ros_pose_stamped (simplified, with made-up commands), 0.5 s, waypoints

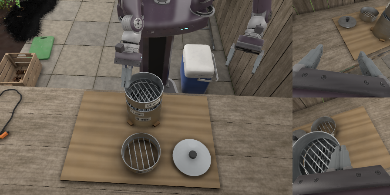R 482 -272 206, 64 -26 -73, -37 -93 1, 4. L 479 206 206, 66 -49 -57, -67 -73 -14, 94. Camera 994 -293 826, -57 11 -81, 19 98 1
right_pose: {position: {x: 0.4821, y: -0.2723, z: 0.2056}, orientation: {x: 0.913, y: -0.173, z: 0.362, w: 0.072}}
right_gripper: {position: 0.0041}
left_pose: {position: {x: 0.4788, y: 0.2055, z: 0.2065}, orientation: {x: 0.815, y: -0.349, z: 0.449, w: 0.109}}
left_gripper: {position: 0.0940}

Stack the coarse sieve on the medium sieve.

right_pose: {position: {x: 0.4817, y: -0.2720, z: 0.1884}, orientation: {x: 0.913, y: -0.173, z: 0.364, w: 0.069}}
right_gripper: {position: 0.0004}
left_pose: {position: {x: 0.4787, y: 0.2056, z: 0.2065}, orientation: {x: 0.815, y: -0.349, z: 0.449, w: 0.110}}
